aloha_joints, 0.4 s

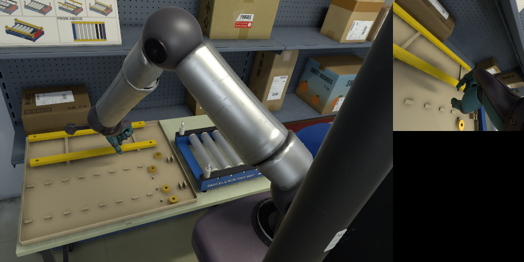R joints -43 54 -10 88 122 -35 -83, 576 240 81, -1 -22 -98, 97 -24 4, 15, tips 15 26 124, 15 69 125, 6 43 74, -10 40 66, -21 39 60. Torso joints 664. Base. Camera -157 358 710, 71 -38 -59, -39 -91 13
[-0.758, 0.945, -0.179, 1.538, 2.127, -0.609, -1.455, 0.16, 0.015, 0.026, 0.124, 0.015, 0.069, 0.125, 0.006, 0.043, 0.074, -0.010, 0.040, 0.066, -0.021, 0.039, 0.060, 0.664, 0.000, 0.000, 0.000]

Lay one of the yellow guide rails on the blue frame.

[-0.684, 1.115, -0.057, 1.232, 2.104, -0.631, -1.727, 0.15, 0.015, 0.026, 0.124, 0.015, 0.067, 0.125, 0.006, 0.043, 0.074, -0.010, 0.040, 0.066, -0.021, 0.039, 0.060, 0.664, 0.000, 0.000, 0.000]
